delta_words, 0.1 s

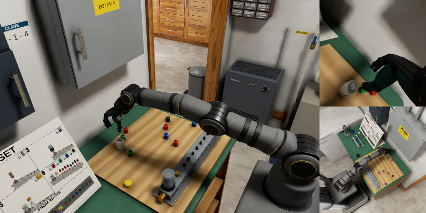R -207 651 799, 0 100 0, -85 0 52, 44, tips 13 11 104, 18 68 105, 3 68 105. Base. Camera 1579, -1 57 82, 100 2 0

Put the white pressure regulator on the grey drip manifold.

R right 8 near 11 ccw 1 close 1t500500500i500500500m500499500 B500500500
